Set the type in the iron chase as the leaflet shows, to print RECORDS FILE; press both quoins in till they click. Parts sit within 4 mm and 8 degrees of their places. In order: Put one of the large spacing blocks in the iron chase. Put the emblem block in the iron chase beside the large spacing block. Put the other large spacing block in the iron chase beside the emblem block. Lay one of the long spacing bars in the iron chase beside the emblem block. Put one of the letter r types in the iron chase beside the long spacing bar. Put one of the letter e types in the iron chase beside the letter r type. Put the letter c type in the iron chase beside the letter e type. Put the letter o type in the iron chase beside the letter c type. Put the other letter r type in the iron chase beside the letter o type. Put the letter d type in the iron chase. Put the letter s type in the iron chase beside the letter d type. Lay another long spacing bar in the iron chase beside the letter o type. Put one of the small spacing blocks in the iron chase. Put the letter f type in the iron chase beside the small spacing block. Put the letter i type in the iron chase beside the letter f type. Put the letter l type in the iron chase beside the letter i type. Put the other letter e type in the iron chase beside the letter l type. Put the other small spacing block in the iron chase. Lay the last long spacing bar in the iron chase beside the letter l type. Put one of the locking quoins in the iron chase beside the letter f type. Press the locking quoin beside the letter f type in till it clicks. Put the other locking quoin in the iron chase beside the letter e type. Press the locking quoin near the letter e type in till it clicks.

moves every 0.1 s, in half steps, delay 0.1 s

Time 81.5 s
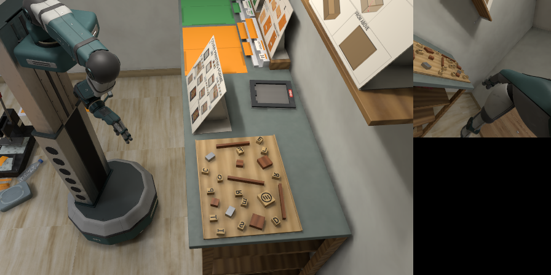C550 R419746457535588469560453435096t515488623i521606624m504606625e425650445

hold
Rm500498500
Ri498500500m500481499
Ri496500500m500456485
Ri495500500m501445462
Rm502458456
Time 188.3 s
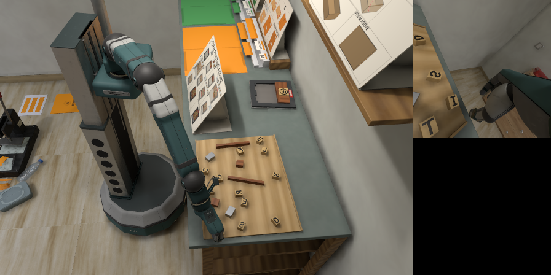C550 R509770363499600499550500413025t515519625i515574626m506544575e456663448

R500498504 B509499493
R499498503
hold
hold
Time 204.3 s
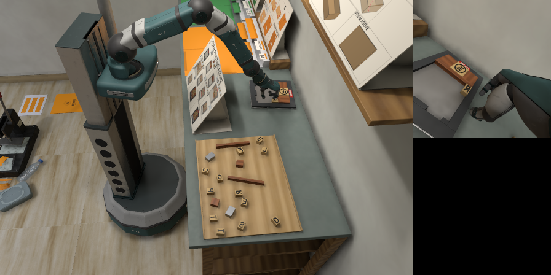C550 R581770540501599510600500496021t515522625i515572626m507544574e498649526

R488502400496510500500
R485500377494512501500
R486502374494512501500
R486502374494514501500
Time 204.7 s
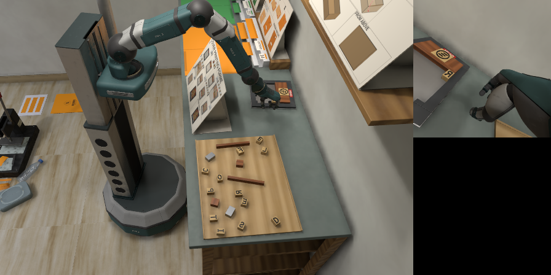C550 R579771519501600507599500489021t515522625i515572626m507544574e497648518

R485502372492514502500
R484502371492514502500
R484502371492512502500
R481502372492512502500
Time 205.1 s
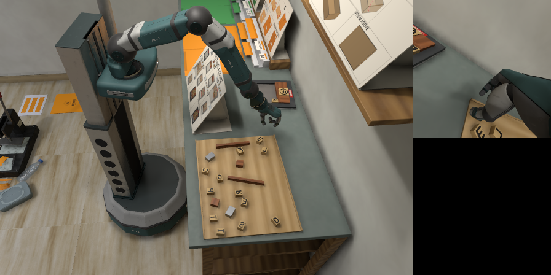C550 R576771492500600502598500479021t515522625i515572626m507544574e496647505

R474502376490510503500
R463502377488506502500
R452504383486502503500
R447504386484500504500
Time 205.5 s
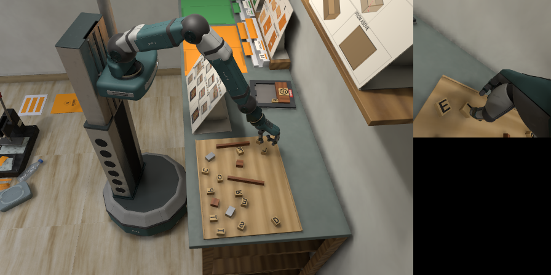C550 R570772466499600494596500473021t515522625i515572626m507544574e493648493

R446506384483500507500
R446506384485500506500
R446506384484502504500
R446504384484502504500
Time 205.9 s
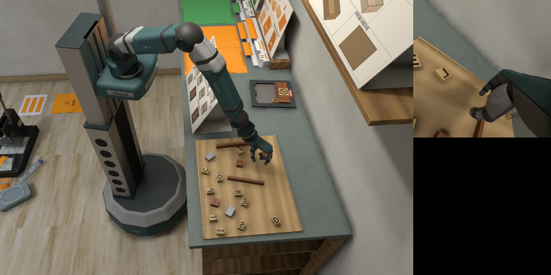C550 R558773441495598482596500473021t515522625i515572626m507544574e488649482

R446504384484502504500
R446504384484502504500
R449508389485502506500
R458520411487502505500
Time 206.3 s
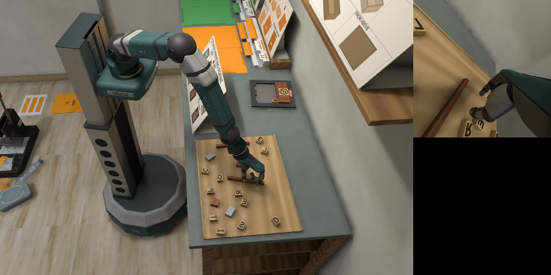C550 R547774417491595471596500471021t515522625i515572626m507544574e483651471

R469530437490502503500
R482522466
R494508488
hold
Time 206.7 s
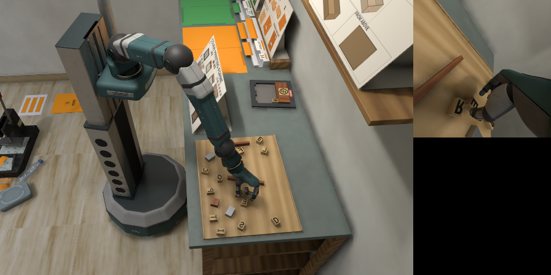C550 R542778405489594466595500470021t515522625i515572626m507544574e480657464

hold
hold
R498510496
R497522495498500501500
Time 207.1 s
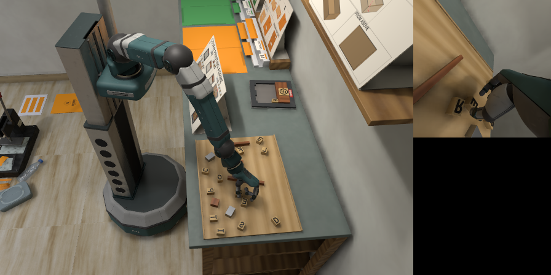C550 R542779405489594466595500470021t515522625i515572626m507544574e480657464

R496528493
R496526493
R498514496
R500504500
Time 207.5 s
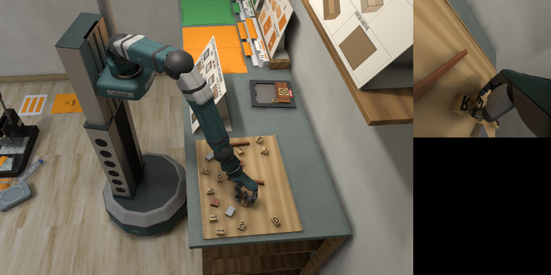C550 R541784404489593466595500470021t515522625i515572626m507544574e480662462

hold
R500500500
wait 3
R501500497
hold
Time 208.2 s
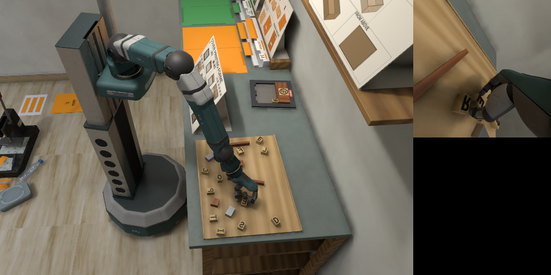C550 R541784404489593466595500470021t515522625i515572626m507544574e480662462

R500500500
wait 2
Rt499505500i500493500
hold
Rt500505500i500493500
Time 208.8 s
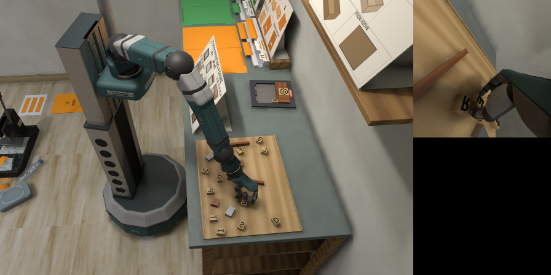C550 R541784403489593466595500470019t515523625i515571626m507544574e480662462

Rt500505500i500493500
Rt500505500i501493500
Rt500505500i501493500
Rt501503499i501495498
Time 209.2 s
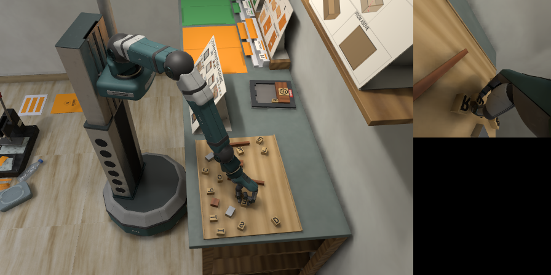C550 R541784403489593466595500470010t515528625i515563626m507544574e480662462

Rt501505498i501493497m500500497
Rt501506498
Ri501495498m500500497
Rt500506499m500500497
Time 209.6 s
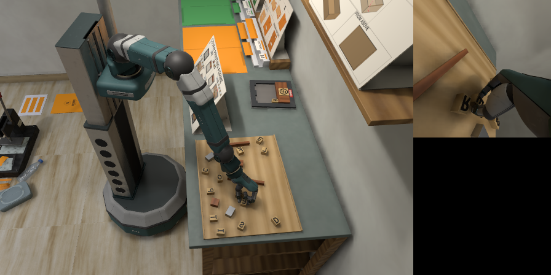C550 R541784403489593466595500470009t515528624i515561625m507544572e480662462

hold
Rm500500497
hold
R500502500
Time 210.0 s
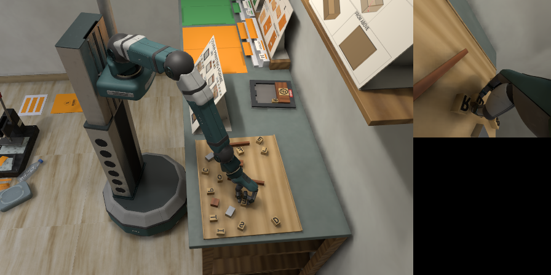C550 R541784403489593466595500470009t515528625i516561625m507544569e480662462

R501502497507508496500
R502500495519524493500
R500500491528536488500
R500500491530542484500
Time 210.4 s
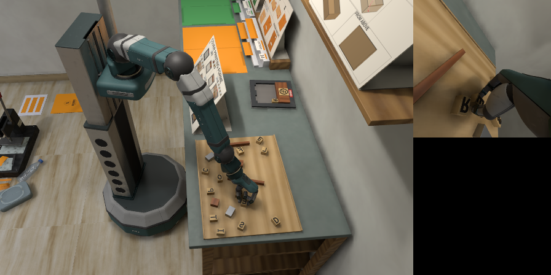C550 R541784403489595472593500462009t514528625i516561625m507544567e480663462

R500500491527544483500
R498500492526544480500
R498500492523544479500t502506498i500495499m500500499
R498500492522544477500
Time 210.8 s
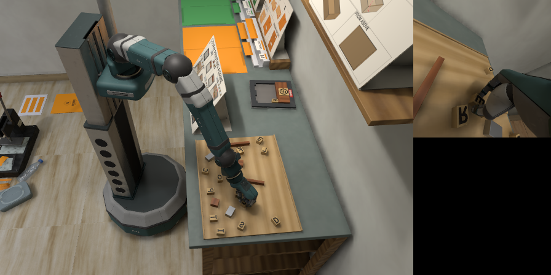C550 R542784402497600496576500435009t514528625i516561625m507544567e479664460

R497502495519544476500
R495502496517542473500
R495502496515542472500
R495502496514540470500
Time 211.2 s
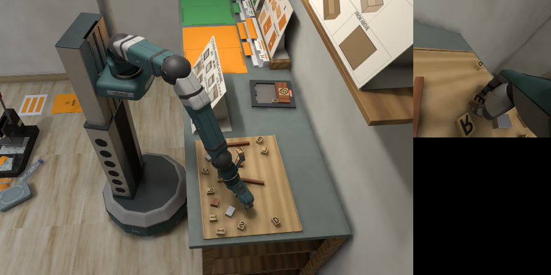C550 R542785401516598509551500414009t516529624i515562626m507544567e478664459

R495504496512540467500
R494504497510538463500
R495504498509536461500
R495506498506534461500
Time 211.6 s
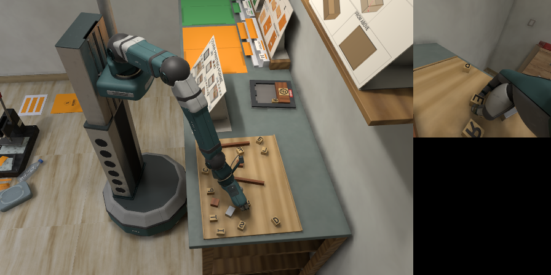C550 R542785401542590509523499403009t516529624i515562626m507544567e477665458

R495508498505530457500
R495508498501528454500
R497506499500520462500
hold
